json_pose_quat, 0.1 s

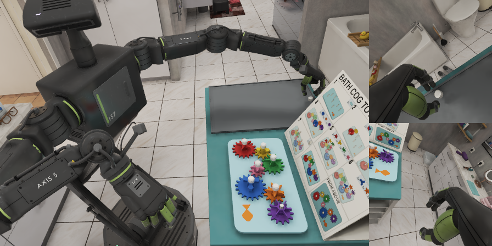R 411 -266 182, -1 0 -100, 99 -13 -1, 45, tips 15 17 124, 24 76 125, 7 77 125, -10 40 66, -22 39 59. L 648 545 46, -1 0 -100, -90 -44 1, 28, tips 15 -25 124, 23 -68 125, 6 -68 125, -10 -40 66, -21 -39 60. Base. Camera 685 -500 738, -43 64 -64, 88 46 -12
{"right": {"position": [0.411, -0.266, 0.182], "rotation": [0.001, -0.751, -0.661, 0.003], "gripper": 0.045, "thumb": [0.015, 0.017, 0.124], "index": [0.024, 0.076, 0.125], "middle": [0.007, 0.077, 0.125], "ring": [-0.010, 0.040, 0.066], "little": [-0.022, 0.039, 0.059]}, "left": {"position": [0.648, 0.545, 0.046], "rotation": [0.003, 0.850, -0.528, -0.007], "gripper": 0.028, "thumb": [0.015, -0.025, 0.124], "index": [0.023, -0.068, 0.125], "middle": [0.006, -0.068, 0.125], "ring": [-0.010, -0.040, 0.066], "little": [-0.021, -0.039, 0.060]}, "base": [0.000, 0.000, 0.000]}

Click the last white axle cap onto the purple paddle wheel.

{"right": {"thumb": [0.015, 0.016, 0.124], "index": [0.024, 0.077, 0.125]}, "left": {"position": [0.648, 0.544, 0.043], "rotation": [-0.001, 0.849, -0.528, -0.004], "index": [0.024, -0.069, 0.126], "little": [-0.021, -0.039, 0.059]}}
